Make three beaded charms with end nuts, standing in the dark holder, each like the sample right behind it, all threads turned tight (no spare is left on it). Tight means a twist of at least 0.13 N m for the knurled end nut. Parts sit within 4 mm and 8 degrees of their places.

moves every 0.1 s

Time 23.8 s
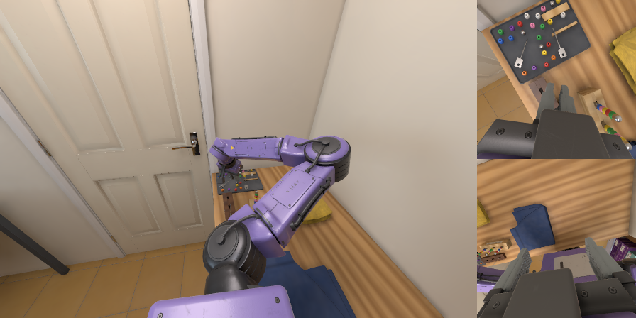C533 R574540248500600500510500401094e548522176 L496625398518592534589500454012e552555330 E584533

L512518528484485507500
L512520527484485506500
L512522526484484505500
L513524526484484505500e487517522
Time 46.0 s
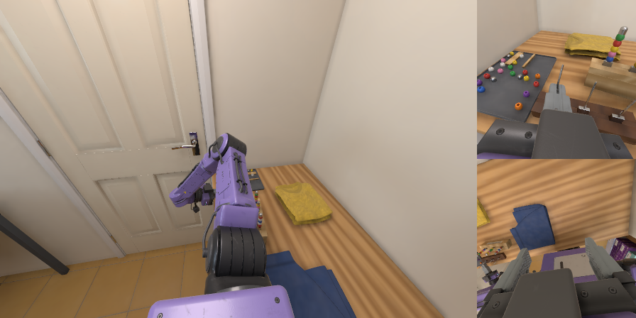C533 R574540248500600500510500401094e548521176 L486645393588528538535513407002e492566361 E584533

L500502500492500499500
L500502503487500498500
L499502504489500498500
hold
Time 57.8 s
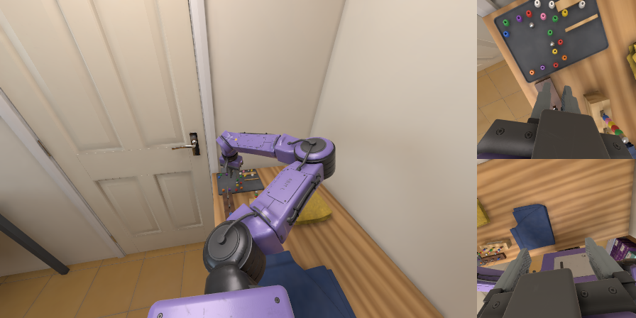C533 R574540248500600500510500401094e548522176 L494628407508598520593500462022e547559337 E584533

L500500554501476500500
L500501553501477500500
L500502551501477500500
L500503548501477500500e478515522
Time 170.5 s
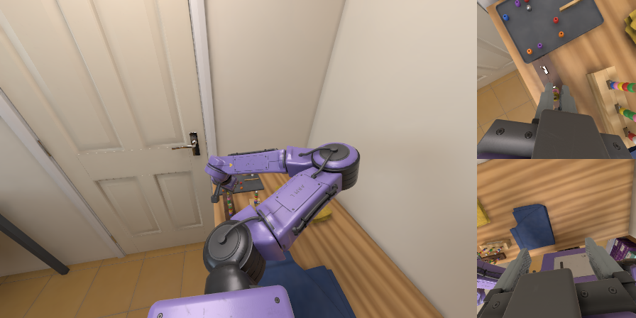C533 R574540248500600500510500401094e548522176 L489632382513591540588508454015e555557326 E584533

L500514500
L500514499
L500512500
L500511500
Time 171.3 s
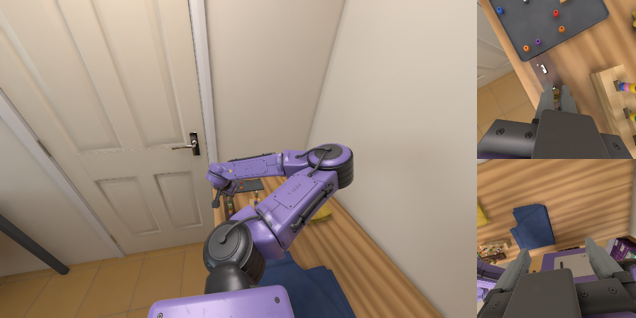C533 R574540248500600500510500401094e548522176 L489638382513591540588508454015e554558329 E584533

L500500500500500500510
L500500500500500500505
hold
hold
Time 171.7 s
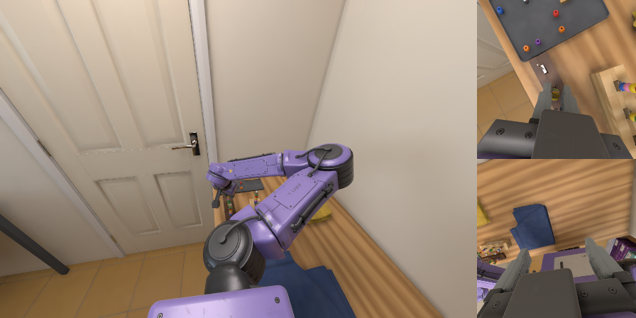C533 R574540248500600500510500401094e548522176 L489638382513591540588508454020e554559329 E584533

L500496500
L500490500e502500497
L499481505499499500500e502498496
L499472513498497501500e501496495
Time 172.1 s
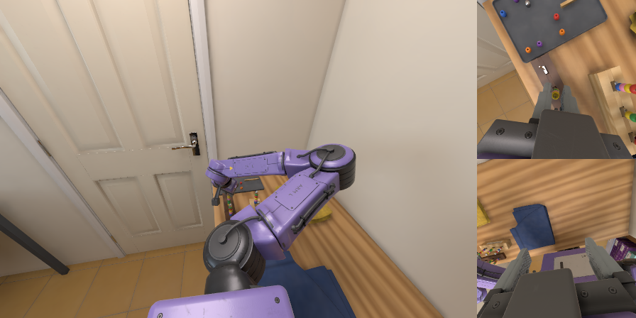C533 R574540248500600500510500401094e548522176 L489634383512591540589508455020e555558328 E584533

L498472528496493501500e498498501
L498482545493489502500e493503512
L497494557490486502500e486508524
L497500564489484502500e481511531
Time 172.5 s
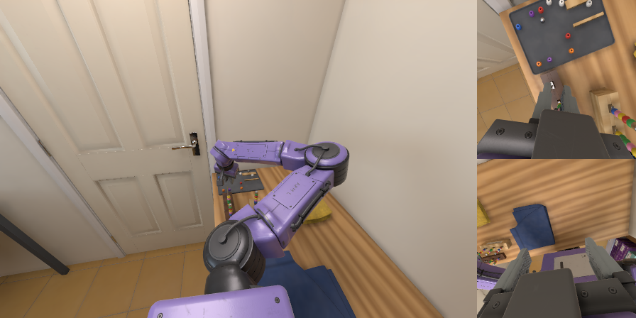C533 R574540248500600500510500401094e548522176 L489628399506594533594506466020e553559331 E584533

L497502565490484501500e475512535
L497501565490483501500e469512537
L497507561490483500500e463513538
L497517557489482500500e458517538
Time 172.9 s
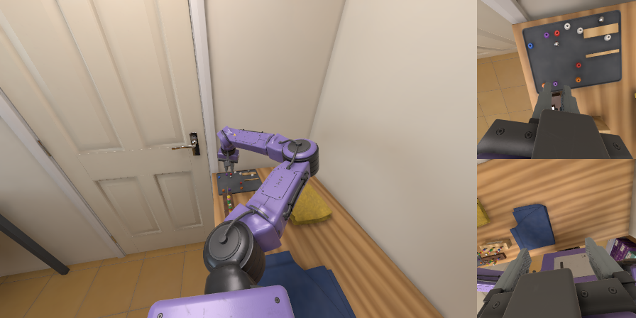C533 R574540248500600500510500401094e548522176 L488630421499598520599504485020e542563344 E584533

L498533547489482499500e457524536
L500548536489482498500
L501552529490483498500
L502546527491485497500
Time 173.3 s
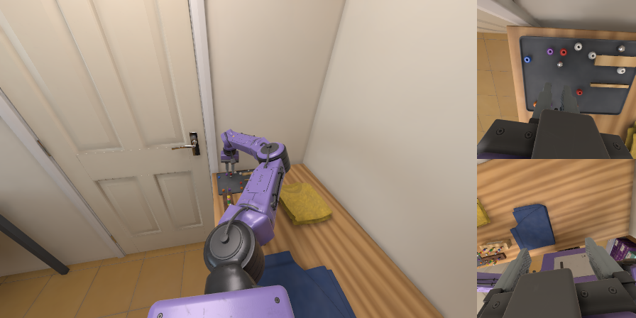C533 R574540248500600500510500401094e548522176 L487645433498600505600502506020e527572356 E584533

L501533525494488497500
L500520521496491498500
L500509514
L500503507
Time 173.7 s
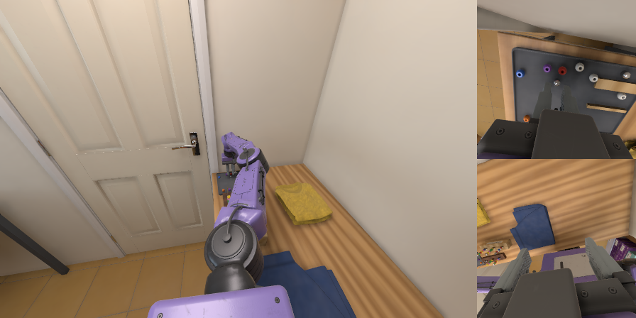C533 R574540248500600500510500401094e549522176 L488652440499600500599501516020e512580361 E584533

hold
hold
hold
hold
L500508500
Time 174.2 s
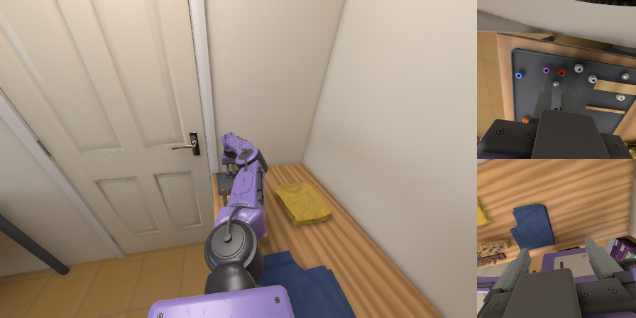C533 R574540248500600500510500401094e548522176 L488652441500600500599500516020e511580362 E584533

L500516500
L499520500
L500519500
L500512500
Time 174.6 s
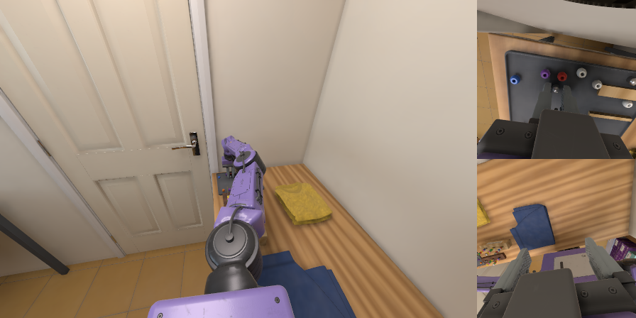C533 R574540248500600500510500401094e548522176 L487658441500600500599500516020e509583362 E584533

hold
hold
L500500499500499500488
hold
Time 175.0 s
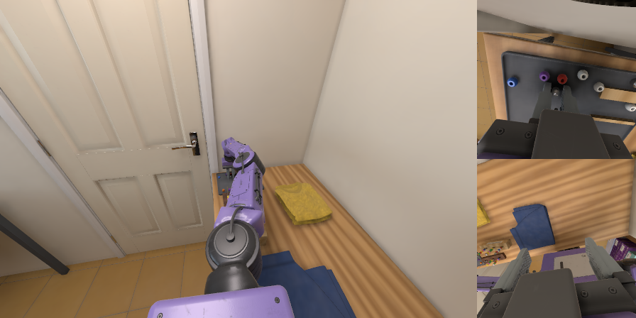C533 R574540248500600500510500401094e548522176 L488660441500600500599500516015e508583362 E584533

L500500500
hold
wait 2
L500492500
L500484498
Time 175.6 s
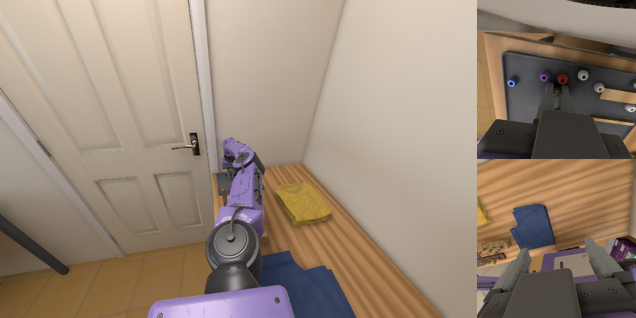C533 R574540248500600500510500401094e548522176 L487659441500600500599500517012e508583362 E584533

L500472490500495500500
L500464480500490500500e536475491
L501462470500483500500
L501465462500479500500
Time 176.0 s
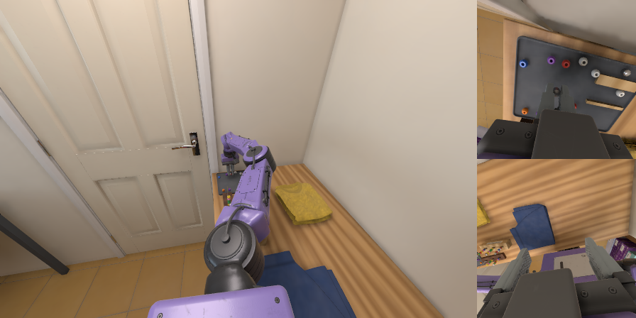C533 R574540248500600500510500401094e548521176 L488648435500600500596500526012e519575359 E584533

L500470458499476500500
L500473456499476500500
L500474456499475500500e533479478
L501475456499475500500e531482477
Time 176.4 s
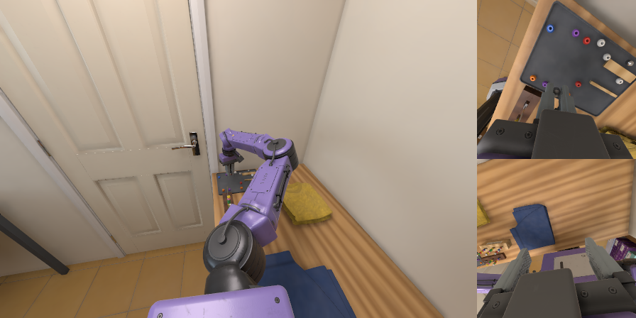C533 R574540248500600500510500401094e548522176 L488638421500600501585499553012e533566352 E584533

L501477455499475500500
L501481454499476500500
L501487453499476500500
L500492452499476500500e523489475
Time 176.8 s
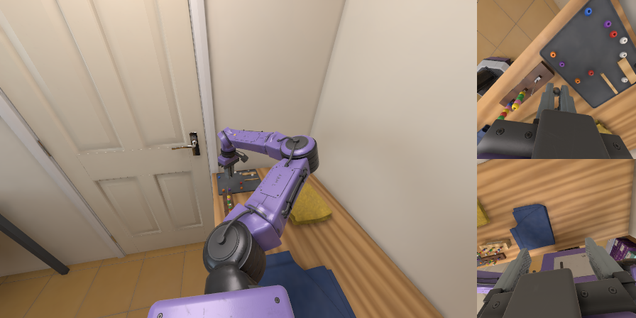C533 R574540248500600500510500401094e548522176 L488631405500600501566499575012e542560343 E584533

L500496450498475500500e522492475
L500499450498475500500e521495476
L501501453499477500500e518496477
L501502459499481500500e515497480
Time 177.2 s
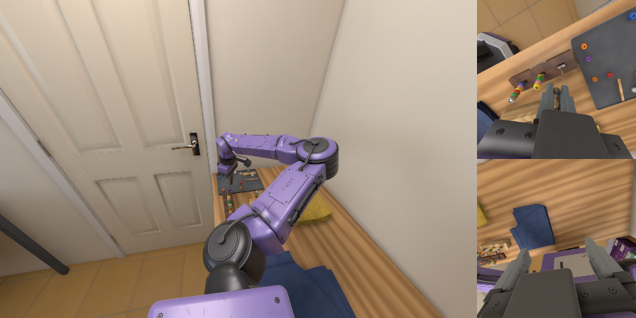C533 R574540248500600500510500401094e548522176 L488630389500600501541499591012e550557334 E584533

L501502469499486500500e510498485
L500502479499486500500e506499491
L500501489499471500500e502497495
L500501496499453500500e499495498
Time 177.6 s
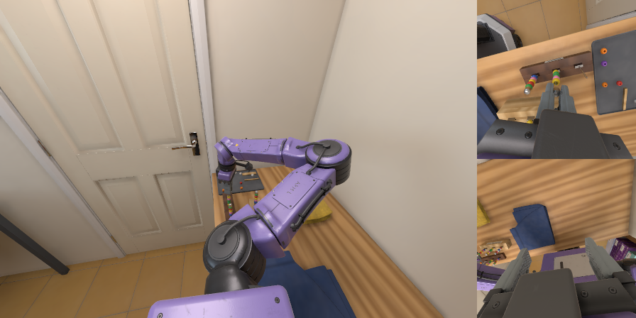C533 R574540248500600500510500401094e548522176 L488631380500600501520500598012e553556330 E584533

L500500499499439500500e498494499
L500500500500434500500
L500500499500432500500e498495499
L500500499500432500500
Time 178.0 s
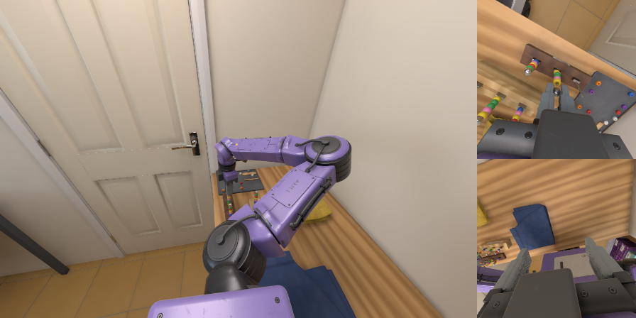C533 R574540248500600500510500401094e548522176 L488631380500600500446500584012e552554329 E584533

L500500499500432500500e499497499
L500500500500436500500
L500500500500455500500
L500500500500476500500e500500500
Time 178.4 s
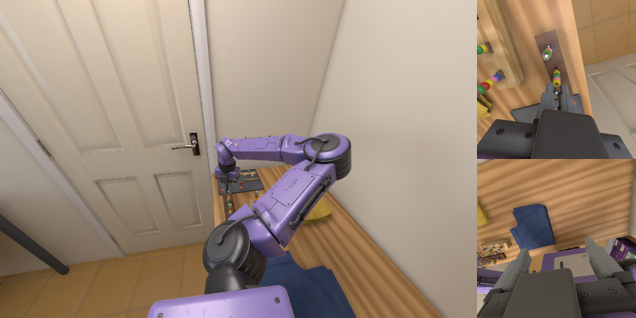C533 R574540248500600500510500401094e548522176 L488631380500600500403500525012e551552329 E584533

hold
hold
hold
L500505501
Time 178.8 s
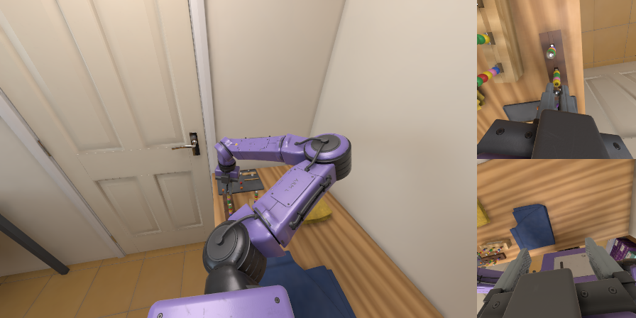C533 R574540248500600500510500401094e548522176 L488631380500600500402500518012e551552329 E584533

L499510501
L499511501
L500509501
L500507501
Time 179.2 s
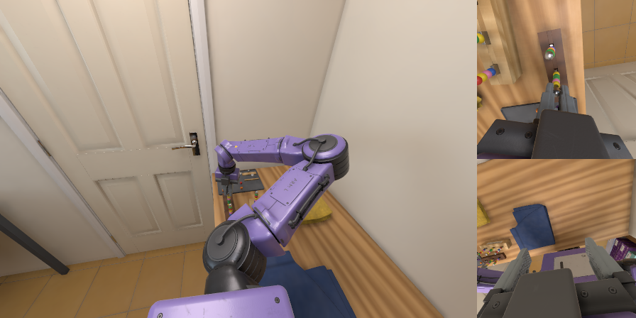C533 R574540248500600500510500401094e548522176 L488634380500600500402500518012e551553330 E584533

L500506500
L500506499
L500505499
L500504500
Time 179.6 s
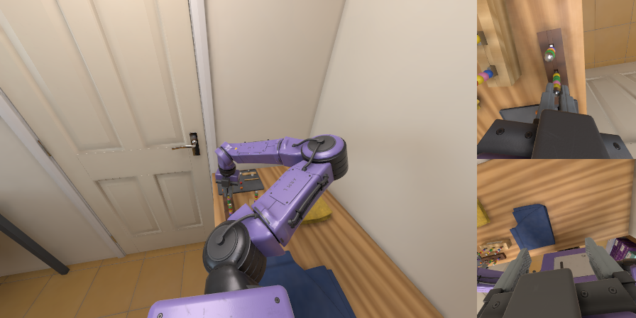C533 R574540248500600500510500401094e548522176 L488636380500600500402500519012e551554331 E584533

hold
L500501500
hold
hold
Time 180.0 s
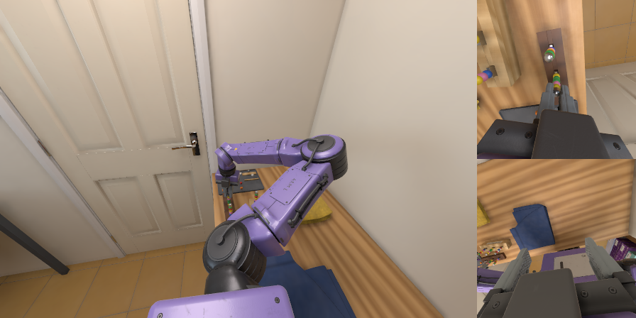C533 R574540248500600500510500401094e548522176 L488636380500600500402500518012e550554331 E584533

L500501500500522500500e503505500
L500501500500545500500
L500501500500562500500e503507501
L500501500500566500500
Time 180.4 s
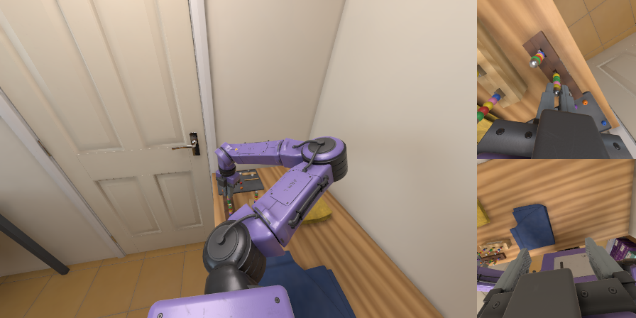C533 R574540248500600500510500401094e548522176 L488636380500600500423500564012e551555331 E584533

L500501500500567500500e503508501
L500501500500568500500e504508500
L500501500500568500500e504510501
L500501500500568500500
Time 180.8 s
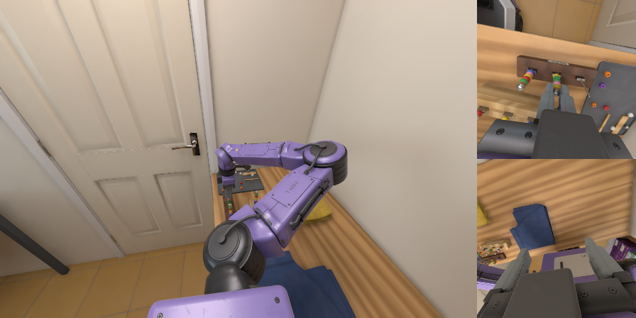C533 R574540248500600500510500401094e548522176 L488637380500600500494500600012e552558331 E584533

L500501500500567500500e503509501
L500501500500567500500e503510501
L500501500500567500500e504512501
L500501500500567500500
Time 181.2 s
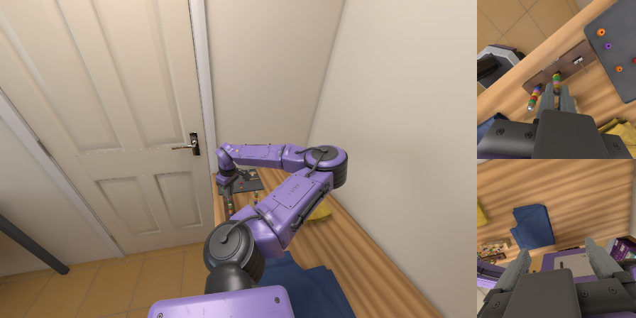C533 R574540248500600500510500401094e548522176 L488637380500600500568500573012e553561332 E584533

L500501500500567500500e504513501
L500501500500568500500
L500501500500568500500e504514501
L500501500500567500500
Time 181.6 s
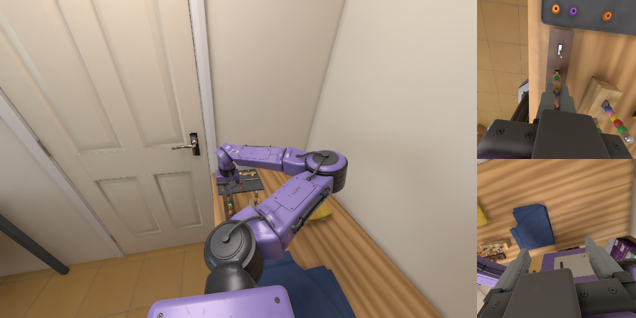C533 R574540248500600500510500401094e548522176 L488637380500600500600500501012e555565332 E584533

L500501500500567500500e504516501
L500501500500567500500
L500501500500568501500e504518500
L500501500500567501500
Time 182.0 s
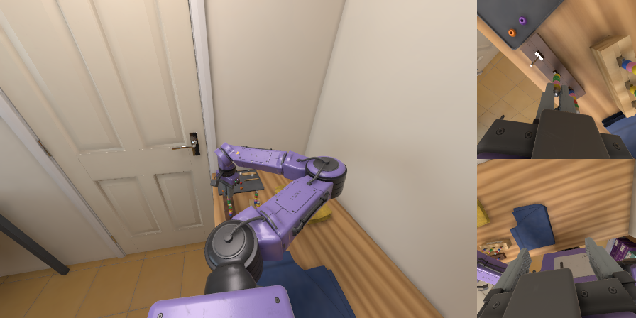C533 R574540248500600500510500401094e548522176 L488637380500600500569500428012e556570332 E584533

L500501500500567500500e505518499
L500501500500567500500
L500501500500568500500e503521500
L500501500500568500500
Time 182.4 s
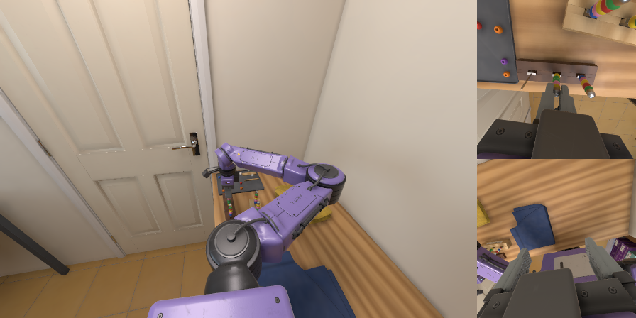C533 R574540248500600500510500401094e549522176 L488637380500600500496500400012e557576332 E584533

L500501500500567500500e502521500
L500501499500563500500
L500501500500545500500
hold
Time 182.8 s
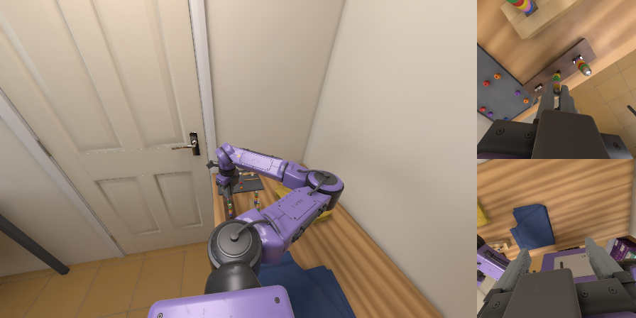C533 R574540248500600500510500401094e548522176 L488637380500600500437500422012e557581332 E584533

hold
hold
hold
L500501500500482500510e501498499
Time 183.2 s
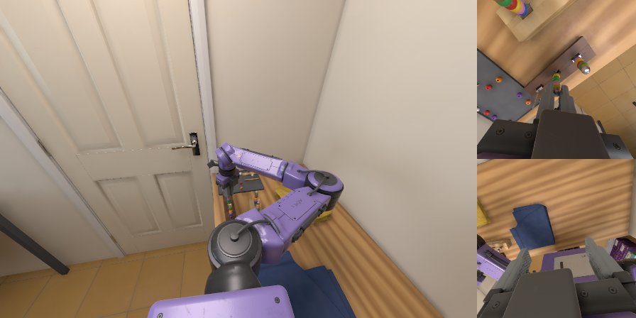C533 R574540248500600500510500401094e548522176 L488637380500600500433500426015e557582332 E584533

L500501500500463500507
L500500500500445500500e499485500
L500499499500437500500
L500499499500433500500e499482499
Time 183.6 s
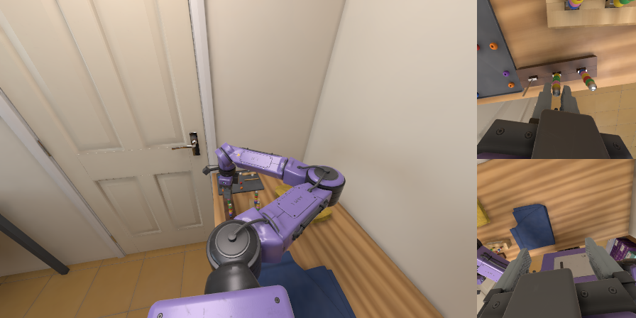C533 R574540248500600500510500401094e548522176 L488637380500600500491500400019e557577332 E584533

L501499499500432500500
L500500500500431500500e498484499
L500500500500431500500
L500500500500431500500e497487500
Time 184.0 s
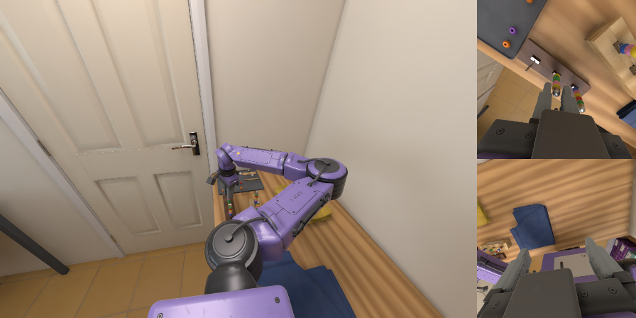C533 R574540248500600500510500401094e548521176 L488637380500600500568500427019e556571332 E584533

L500499500500432500500
L500500500500432500500e497488500
L500500500500432499500
L500500500500431499500e496488500
